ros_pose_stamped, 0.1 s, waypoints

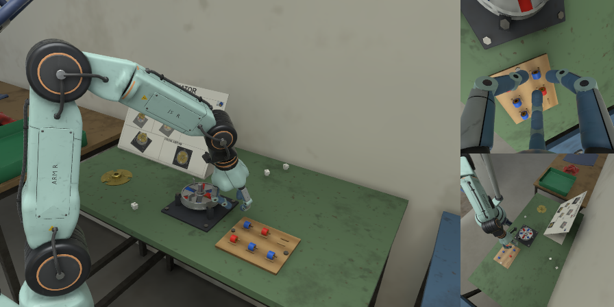R 370 -199 933, 31 -5 -95, 62 -75 24, 29, tips 0 -23 146, 19 11 147, -20 11 146. Base. Camera -375 -585 1523, 78 43 -47, 49 -87 2
pose: {position: {x: 0.3698, y: -0.1986, z: 0.9331}, orientation: {x: 0.925, y: 0.344, z: 0.138, w: 0.079}}
gripper: {position: 0.0293}
thumb: {thumb_x: 0.0000, thumb_y: -0.0227, thumb_z: 0.1462}
index: {index_x: 0.0195, index_y: 0.0113, index_z: 0.1465}
middle: {middle_x: -0.0198, middle_y: 0.0112, middle_z: 0.1464}
base: {forward: 0.0000, left: 0.0000, turn_left: 0.000}

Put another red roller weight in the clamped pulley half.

pose: {position: {x: 0.3601, y: -0.2377, z: 0.9250}, orientation: {x: 0.931, y: 0.296, z: 0.193, w: 0.087}}
gripper: {position: 0.0291}
index: {index_x: 0.0193, index_y: 0.0111, index_z: 0.1465}
middle: {middle_x: -0.0201, middle_y: 0.0116, middle_z: 0.1461}
base: {forward: 0.0001, left: -0.0007, turn_left: 0.000}
